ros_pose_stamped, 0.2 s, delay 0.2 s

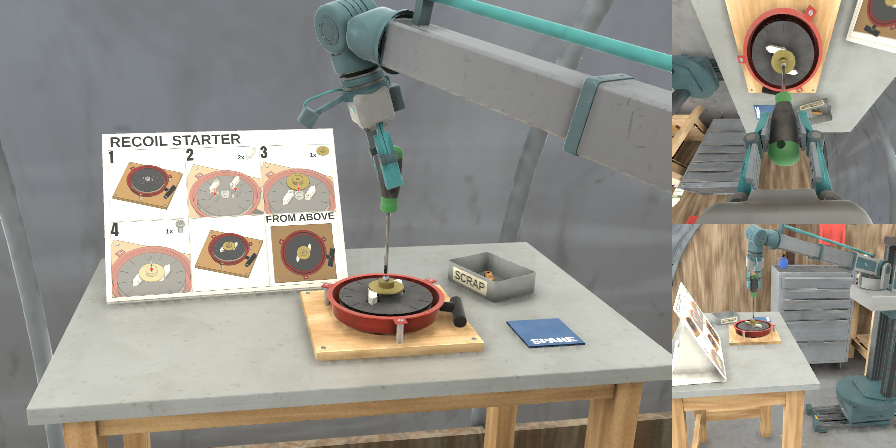R 857 472 1106, 2 -29 -96, 100 6 1, 32. Camera -147 706 1341, 95 -14 -29, -15 -99 1
pose: {position: {x: 0.8570, y: 0.4725, z: 1.1057}, orientation: {x: 0.680, y: 0.718, z: -0.099, w: 0.112}}
gripper: {position: 0.0319}

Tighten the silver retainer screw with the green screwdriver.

pose: {position: {x: 0.8560, y: 0.4718, z: 1.1057}, orientation: {x: 0.180, y: 0.971, z: -0.034, w: 0.153}}
gripper: {position: 0.0004}
